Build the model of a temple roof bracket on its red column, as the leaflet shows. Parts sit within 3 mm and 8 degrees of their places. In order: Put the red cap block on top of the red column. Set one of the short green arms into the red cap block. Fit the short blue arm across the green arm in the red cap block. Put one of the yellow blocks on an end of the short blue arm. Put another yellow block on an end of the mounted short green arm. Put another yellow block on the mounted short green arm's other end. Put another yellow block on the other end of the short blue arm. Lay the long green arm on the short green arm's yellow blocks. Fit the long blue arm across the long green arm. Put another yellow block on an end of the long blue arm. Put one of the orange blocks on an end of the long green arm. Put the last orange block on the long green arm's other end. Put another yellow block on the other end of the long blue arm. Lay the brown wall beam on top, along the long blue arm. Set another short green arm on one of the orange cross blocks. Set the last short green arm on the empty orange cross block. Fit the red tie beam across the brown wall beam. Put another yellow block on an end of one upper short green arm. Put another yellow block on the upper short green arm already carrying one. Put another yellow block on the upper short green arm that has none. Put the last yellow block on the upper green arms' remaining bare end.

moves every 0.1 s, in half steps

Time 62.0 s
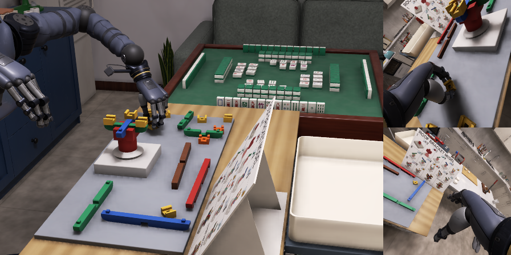C524 R416602504500600500596500473096t515488623i521606624m504606625r487607622l472604602e337598472 L466670653502600497437504578025t515473625i523432625m506432625r490460562l479461556e404608737

L491414459500488500500r500500497l500500498e518490492
L488416445500484500500e535492483
L486424433500480500500i500506499m500506498r500499497l500500498
L482432424500478500500
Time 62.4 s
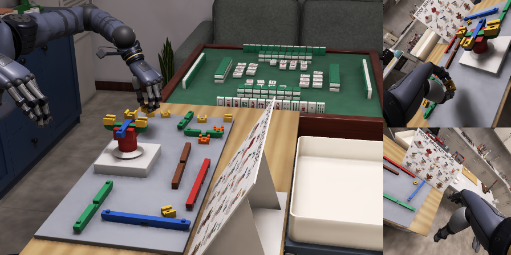C524 R415602504500600500596500473096t515488623i521606624m504606625r487607622l472604602e337598472 L464653642503600497429504570025t515473625i523432625m506433625r491460559l479461553e411607734

L481438417500476500500
L479444413500474500500t500489497r499499499l500499499
L479450410500472500500
L479456408500472500500
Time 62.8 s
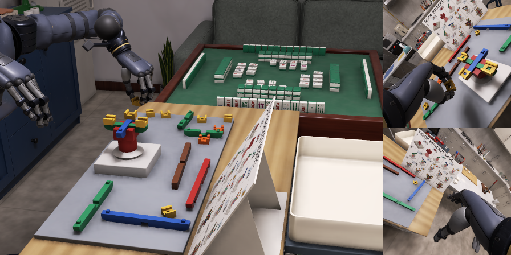C524 R415602504500600500596500473096t515488623i521606624m504606625r487607622l472604602e337598472 L459640624504600497417504555025t515473624i524432625m506433625r490459557l479460552e429607718

L477464403500470500500t501488497r500499499l500499499e591482380
L478472402500470500500
L477484401500470500500
L476498402500470500500e550484362
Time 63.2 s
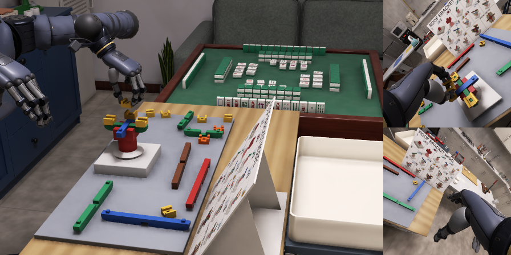C524 R416602504500600500596500473096t515488623i521606624m504606625r487607622l472604602e337598472 L454634603504600498406505535025t514473624i524433625m506432625r490458556l478459551e446604690

L479526419500476500500e529480385
L485546443501482499500e516492420
L492542473e505508459
L498524493e501510487
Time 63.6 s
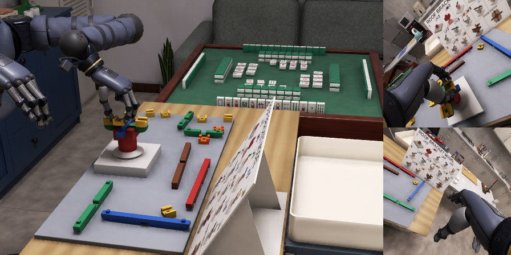C524 R415602504500600500596500473096t515488623i521606624m504606625r487607622l472604602e337598472 L451641590505600500403505522025t515473624i524433625m506432625r490458556l478459551e451602672

L501510501499500501500e500504506
hold
hold
hold
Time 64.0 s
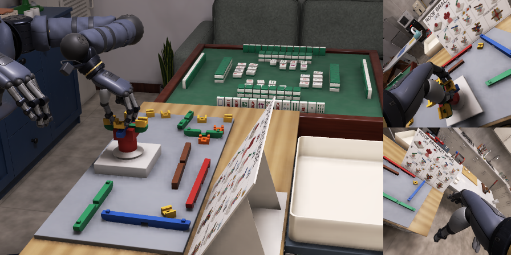C524 R416602504500600500596500473096t515488623i521606624m504606625r487607622l472604602e337598472 L451643590504600499402504522025t515473624i524433625m506432625r490458556l478459551e451603672

hold
hold
hold
L497504497
L496508496497500500500
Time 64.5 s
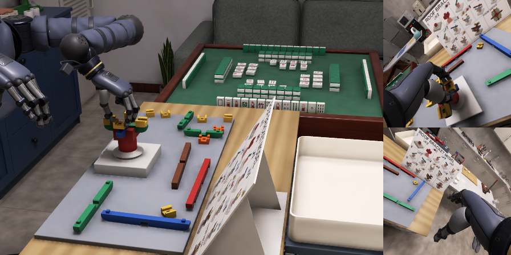C524 R415602504500600500596500473096t515488623i521606624m504606625r487607622l472604602e337598472 L451643589504600499402504522025t515473624i524433625m506432625r490458556l478459551e451603672

L497510497
L499510501
L500510503
L500508503
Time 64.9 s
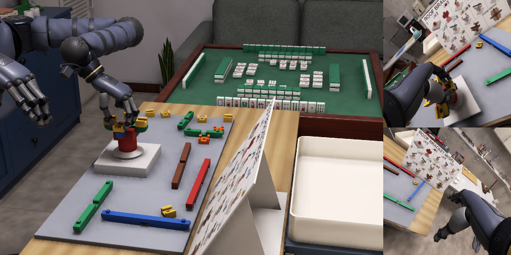C524 R416602504500600500596500473096t515488623i521606624m504606625r487607622l472604602e337598472 L450645590504600498402504522025t515473624i524433625m506433625r490458556l478459551e450605672

hold
L500502500
hold
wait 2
Lt501494499i499503499m500503499
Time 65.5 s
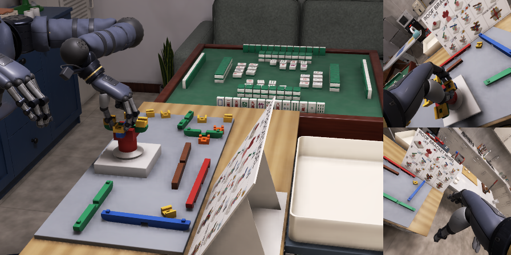C524 R415602504500600500596500473096t515488623i521606624m504606625r487607622l472604602e337598472 L450646590504600498402504522025t515473624i524432625m506432625r490458556l478459551e450605673

L500502500t499500500i500501500m500501500
Lt500502500i500498500m500498500
L499498501t500502500i500497500m500497500
L500480503t500503500i500496500m500496500
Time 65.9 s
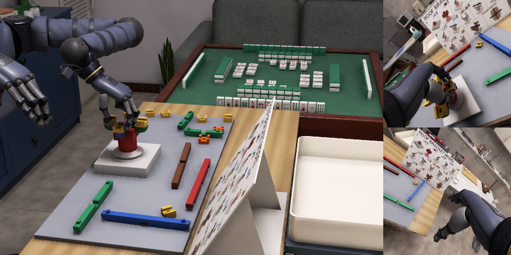C524 R416602504500600500596500473096t515488623i521606624m504606625r487607622l472604602e337598472 L450645590504600498402504522030t514476625i524430625m506430625r490458556l478459551e450605673

L500462497t500505500i500496500m500496500r500501502l500501501
L493470472r500503503l501503503
L485492446t501502500i500499500r500501506l501502505
L482516427r500500504l500501503
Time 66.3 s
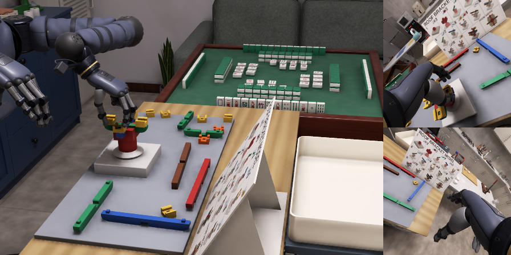C524 R415602504500600500596500473096t515488623i521606624m504606625r487607622l472604602e337598472 L448641582504600498403504522038t515480625i524427625m506427625r490460561l479461555e451602666

L482536422r500500503l500500502e497502417
L481546423r500500502l500500502e495488420
L481548426501502499500r500500502e491494424
L481550429r500500502l501500502e487514426
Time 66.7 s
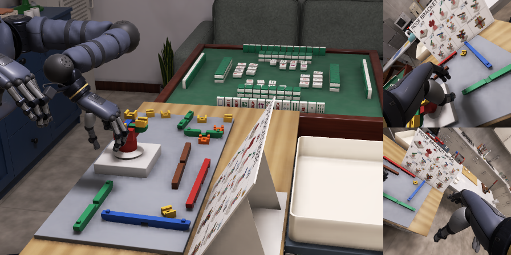C524 R415602504500600500596500473096t515488623i521606624m504606625r487607622l472604602e337598472 L444651565504600499403504523038t515480625i524427625m506427625r490460563l478461557e450602648

L481554429r500500502l501500502e484526431
L481556432r500500502
L484558437l500500501e477544442
L488550454e480546457
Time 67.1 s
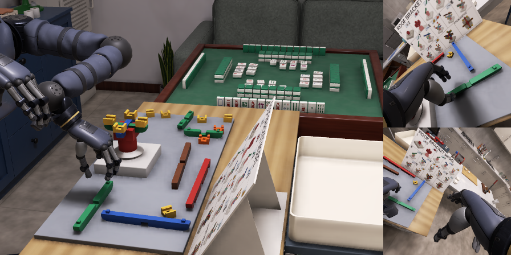C524 R415602504500600500596500473096t515488623i521606624m504606625r487607622l472604602e337598472 L440663551504600500403504523038t515480625i524427625m506427625r490460566l479461559e445609633

L493540472e483546474
L497522489
hold
hold
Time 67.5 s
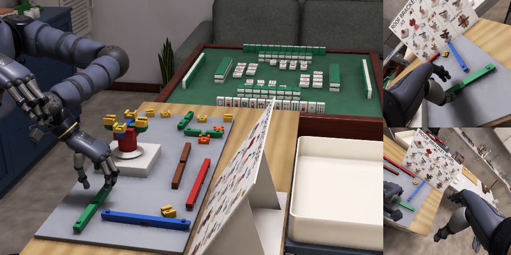C524 R416602504500600500596500473096t515488623i521606624m504606625r487607622l472604602e337598472 L440667549504600499403504523038t515480625i524427625m506427625r490460566l479461559e443615630

hold
L500518500t500495500i500504500m500504500
L501534499499500501500t500494500i500505500m500505500e494534503
L500538500t500494500i500505500m500505500e492548506
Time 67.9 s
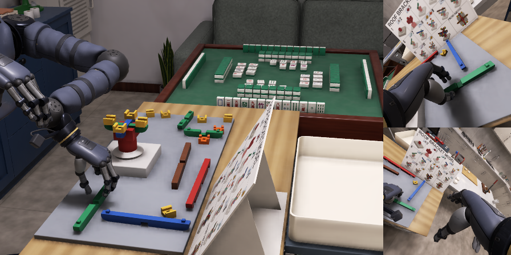C524 R415602504500600500596500473096t515488623i521606624m504606625r487607622l472604602e337598472 L440672548504600499403504523029t515475625i524431625m506431625r490460566l479461559e443618630

L501530501t500495500i500505500m500505500e493536505
L500518500t500495500i500505500m500505500
L500510500t500495500i500505500m500505500
Lt500495500i500505500m500505500
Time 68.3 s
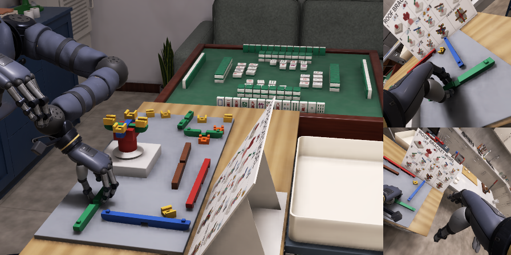C524 R415602504500600500596500473096t515488623i521606624m504606625r487607622l472604602e337598472 L440676548504600499403504523017t515469625i524437625m506437625r490460566l479461559e442623631

Lt500495500i500505500m500505500
Lt500495500i500505500m500505500
Lt500497499i499501499m500501499
Lt501490496i499504498m500504497r500500499l500499499
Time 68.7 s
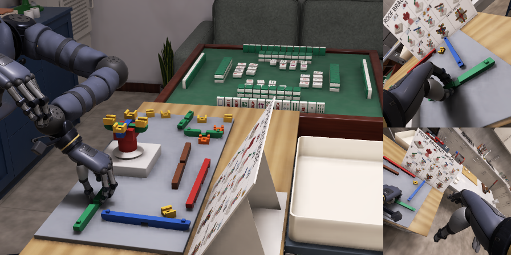C524 R415602504500600500596500473096t515488623i521606624m504606625r487607622l472604602e337598472 L440676548504600499403504523013t515467625i524439625m506439626r490460566l479461559e442623631

Lt501484494i499507497m500506496r500500497l501500497
Lt501482494i499508498m499508497l501499497
Lr500500497
L499498501t501484494r500500497l500500498
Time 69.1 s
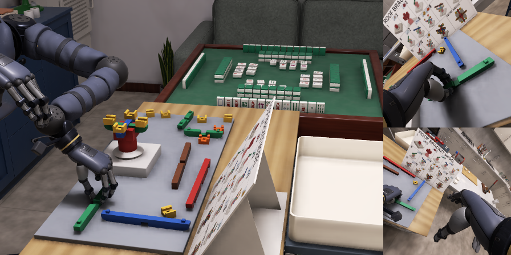C524 R416602504500600500596500473096t515488623i521606624m504606625r487607622l472604602e337598472 L440676548504600499403504523011t515465624i524440625m506439625r490460562l479460556e442624631

L499486501i498508497l500500498
L500472503500502500500r500500497l500500498
L505450515500514500500
L511434532500528500500t502484495r500499497l500499498
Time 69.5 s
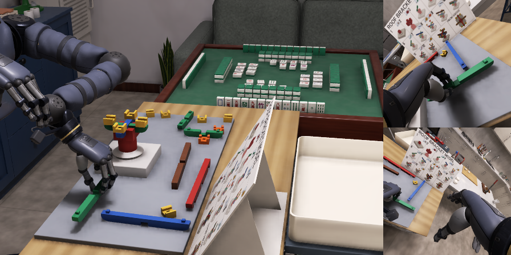C524 R415602504500600500596500473096t515488623i521606624m504606625r487607622l472604602e337598472 L441668551504600498405504530011t515466624i523440625m506440625r490460559l479460554e443621633

L518428546500538500500e535452580
L521432554500546500500e531450593
L521438557500550500500r499499499l500499499
L521444557500550500500
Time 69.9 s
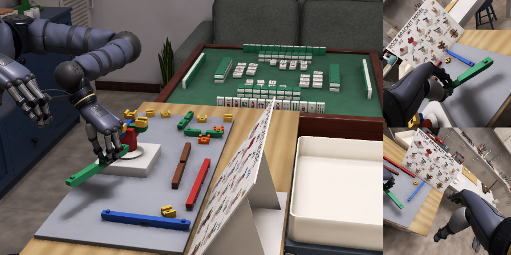C524 R416602504500600500596500473096t515488623i521606624m504606625r487607622l472604602e337598472 L445654562503600497420504560011t515466624i523440625m506440625r490458557l478459552e450611653

L521448557500550500500
L521450557500550500500r500499499
L521454557501550501500
L521456557501548501500
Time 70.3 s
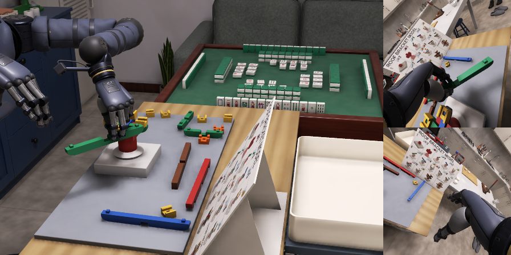C524 R416602504500600500596500473096t515488623i521606624m504606625r487607622l472604602e337598472 L450643574502600497448504585011t515466624i523440625m506440625r490458556l478458551e450606674

L521458557500550500500
L521462557500550500500
L521466557500550500500
L522472556500550500500
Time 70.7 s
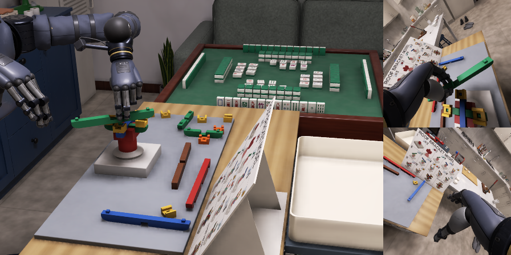C524 R415602504500600500596500473096t515488623i521606624m504606625r487607622l472604602e337598472 L454635587501600495482505598011t515466624i523440625m506440625r490458556l478458551e447604690

L522478556500550500500
L520488556501550501500
L518512549501544501500t501484494l500500499e490512523
L515532538500536500500
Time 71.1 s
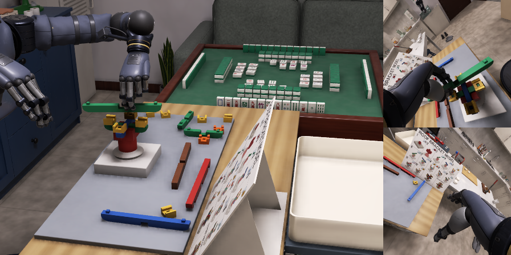C524 R415602504500600500596500473096t515488623i521606624m504606625r487607622l472604602e337598472 L459635598499600495516505599011t515466624i523440625m506440625r490458556l478458551e444606696

L508532524500520500500
L503518508
hold
L499502499
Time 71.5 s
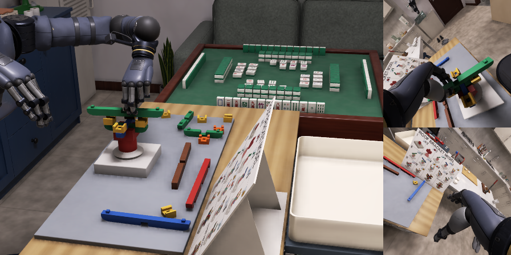C524 R415602504500600500596500473096t515488623i521606624m504606625r487607622l472604602e337598472 L459639600499600495521505598011t515466624i523440625m506440625r490458556l478458551e443608698

hold
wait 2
Lt500485495r500499500
hold
hold
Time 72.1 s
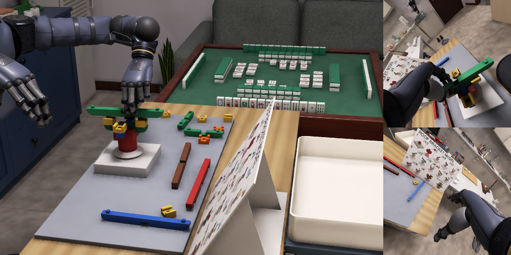C524 R416602504500600500596500473096t515488623i521606624m504606625r487607622l472604602e337598472 L459639600499600495521505598011t515466624i523440625m506440625r490457556l478458551e443608698

L499500501499502501500
L497502503497504500500
L499504501497502500500
L499504501
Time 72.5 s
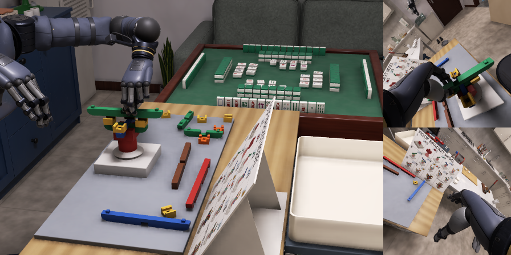C524 R416602504500600500596500473096t515488623i521606624m504606625r487607622l472604602e337598472 L459639600499600494523506597011t514466624i523440625m506440625r490457556l478458551e443609698

L500508500
L500512500
L500514500
L500512500500500503500
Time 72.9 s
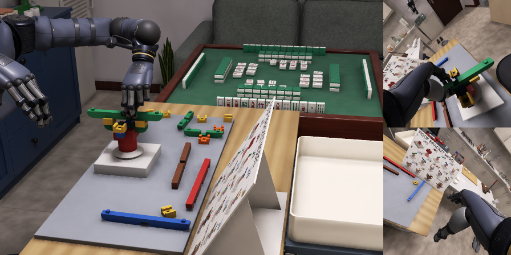C524 R416602504500600500596500473096t515488623i521606624m504606625r487607622l472604602e337598472 L459641600499600494523506597011t514466624i523440625m506440625r490457556l478458551e443610698

L500506500
hold
hold
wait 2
L500500500t500492498i500504499m500504498
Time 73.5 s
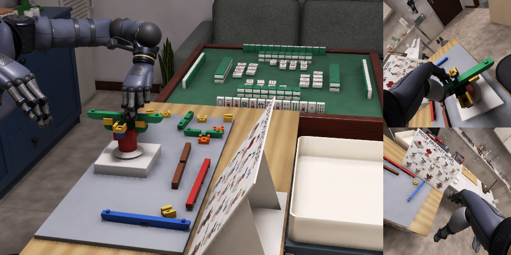C524 R416602504500600500596500473096t515488623i521606624m504606625r487607622l472604602e337598472 L459642600497600494523506597011t514466624i523440625m506440625r490457556l478458551e443611698

L500502500t500501500i500501500m500501500
Lt500501500i500498500m500498500
L500498500t500502500i500497500m500497500
L499482501t500503500i500496500m500496500
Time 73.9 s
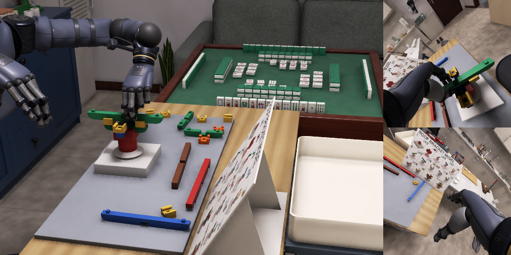C524 R415602504500600500596500473096t515488623i521606624m504606625r487607622l472604602e337598472 L459642600497600494523506597015t514468624i523438625m506438625r490457556l478458551e443611698

L501466496t500507500i500493500m500493500r500501502l500501501
L503468467r500502505l501502505
L505482435501502499500r500501504l501501504
L507502412t501502500m501499500r500503504l501502504
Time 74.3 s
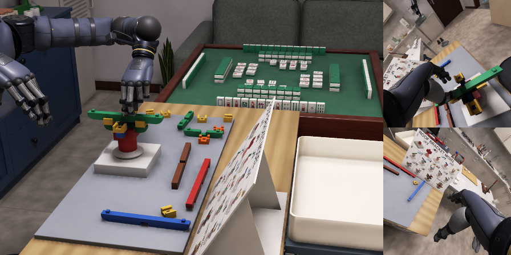C524 R415602504500600500596500473096t515488623i521606624m504606625r487607622l472604602e337598472 L459637593498600494523506597028t514475624i523431625m506431625r490458560l478460554e446609691

L508518402r500502504l500501504e526496415
L507528401
L508530402r500500502l500499503
L508534402r500500502l501500502
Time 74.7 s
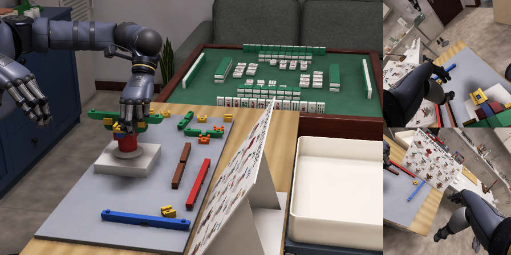C524 R415602504500600500596500473096t515488623i521606624m504606625r487607622l472604602e337598472 L461642572498600495524506597029t515476624i523431625m507431625r490460564l478461558e450609671

L507538403501500499500
L508540405r500499501
L508540405e490508407
L508544408
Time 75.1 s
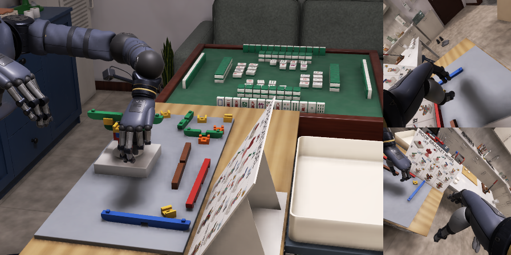C524 R416602504500600500596500473096t515488623i521606624m504606625r487607622l472604602e337598472 L463650551498600496524504597029t515476624i523431625m507431625r490460566l479461560e450612650

L507546409500500497500
L507554412e468510401
L507556418e461504403
L507552439e464508424
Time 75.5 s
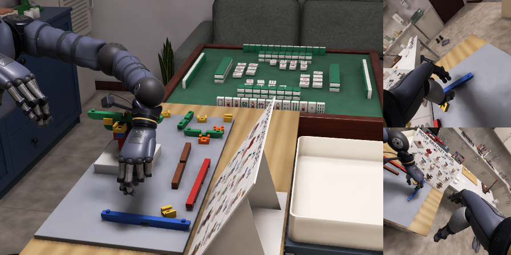C524 R416602504500600500596500473096t515488623i521606624m504606625r487607622l472604602e337598472 L464661531498600497524504597029t515476624i523431625m507431625r490460566l479461560e443614628

L503544464
L504524487
L503506497499500499500
hold
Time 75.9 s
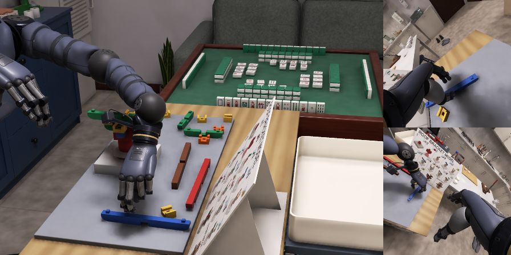C524 R416602504500600500596500473096t515488623i521606624m504606625r487607622l472604602e337598472 L465667527499600496524504597029t515476624i523431625m507431625r490460566l479461560e439615621

hold
L501518499t500496500i500504500m500504500
L503536500t500495500m500505500
L503540500t500495500i500505500m500505500
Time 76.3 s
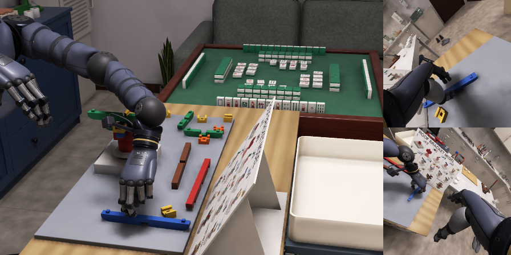C524 R415602504500600500596500473096t515488623i521606624m504606625r487607622l472604602e337598472 L465671526499600496524504597023t515473624i523434625m507434625r490460566l479461560e438618620

L503530500499500499500t500496500i500505500m500505500
L500518500t500496500i500505500m500505500
L499508501t500496500i500505500m500505500
Lt500496500i500505500m500505500
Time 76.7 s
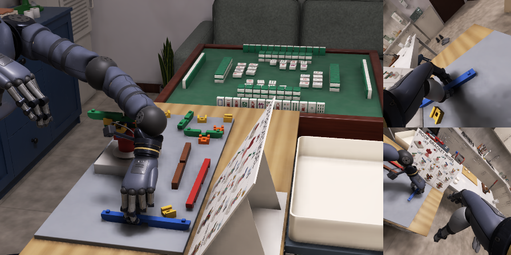C524 R415602504500600500596500473096t515488623i521606624m504606625r487607622l472604602e337598472 L465675526499600495524505597014t515469625i523439626m507440626r490460566l479461560e437620620

L500502500t500499500i500501500m500501500
Lt501492498i500503499m499503498l500499499
Lt501486495i499505497m499506496r500500497l500500497
L501500501t502482494i499508497m499508496l501500497
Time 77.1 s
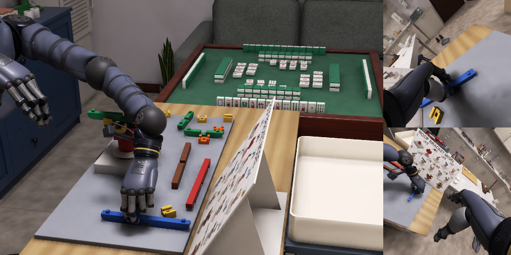C524 R415602504500600500596500473096t515488623i521606624m504606625r487607622l472604602e337598472 L465676526499600495524505597012t515467624i524441625m506441625r490460565l479461559e437620620

L500488500r500500497l501500497
L499472504500498500500m500509497r500500497l501499497
L497448519500488500500i498509497
L495430536500476500500t501483494r500500497l500500498e548458578
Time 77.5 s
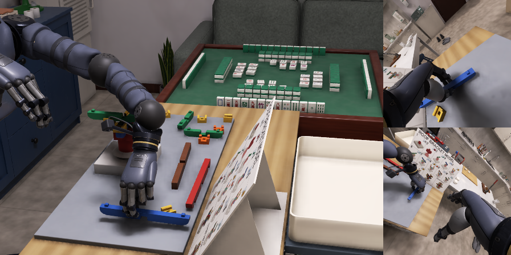C524 R415602504500600500596500473096t515488623i521606624m504606625r487607622l472604602e337598472 L465670528500600496521504598011t516467624i524441625m507441625r490460561l479460555e440618625

L490424556500464500500i498508497l500500498
L486424569500456500500m499508496r500499497l500500498
L484428574500452500500
L481434575500448503500
